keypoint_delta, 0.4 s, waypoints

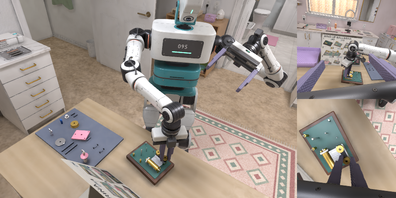R 109 693 478, 0 100 0, 99 0 16, 20. L 307 370 616, -68 30 -67, -73 -29 61, 128. Base. Camera 1562, 3 62 78, 100 -6 0

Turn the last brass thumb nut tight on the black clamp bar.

R500500500524500520476500480 B500500500
